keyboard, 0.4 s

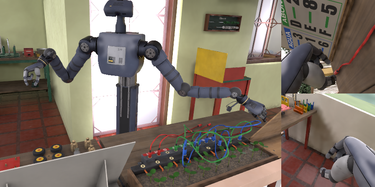R -628 396 1269, 5 92 -39, -84 -17 -52, 15, tips 15 25 124, 15 68 126, 6 43 74, -10 40 66, -21 39 59. L 750 549 1230, 65 72 25, -42 7 90, 18, tips 15 -24 124, 15 -70 125, 7 -44 74, -10 -41 66, -21 -39 60. Base. Camera 611, 1 32 95, 100 -4 0

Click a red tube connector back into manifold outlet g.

R> x1 L> d60 f6 w8 e4 l1 x7 thumb 1 -2 -1 index 0 3 -1 middle 0 0 -1 ring 0 0 -1
